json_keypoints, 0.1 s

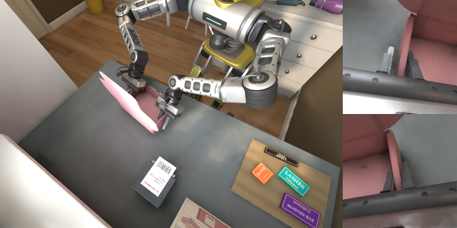R 525 -151 788, 60 3 -80, 5 -100 0, 9. L 512 75 787, 59 6 -80, 5 -100 -4, 26. Base. Camera 695 360 1459, -32 -38 -87, -70 71 -5
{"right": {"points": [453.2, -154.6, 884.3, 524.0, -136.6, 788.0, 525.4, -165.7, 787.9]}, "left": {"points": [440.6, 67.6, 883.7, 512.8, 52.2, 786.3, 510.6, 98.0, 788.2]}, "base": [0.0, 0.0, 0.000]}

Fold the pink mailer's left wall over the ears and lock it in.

{"right": {"points": [451.4, -156.2, 874.5, 524.3, -142.5, 779.7, 525.4, -162.5, 779.7]}, "left": {"points": [436.6, 61.6, 868.1, 511.0, 52.4, 771.6, 508.3, 98.0, 776.1]}}
